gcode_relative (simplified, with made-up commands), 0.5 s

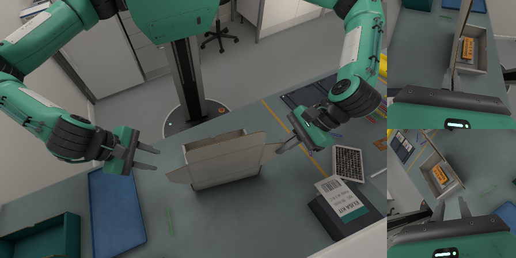R 621 -185 210, 0 55 -83, 88 -40 -26, 34. L 667 163 162, 0 -64 -77, -100 0 1, 2. Base. Camera 898 -64 689, -58 1 -81, 22 96 -14

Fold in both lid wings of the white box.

T1 G91 G1 X32.4 Y-11.6 Z4.5 A2.5 B-12.6 C16.4 S33.7
T2 G91 G1 X0.0 Y0.0 Z0.0 A0.0 B0.0 C0.0 S4.1
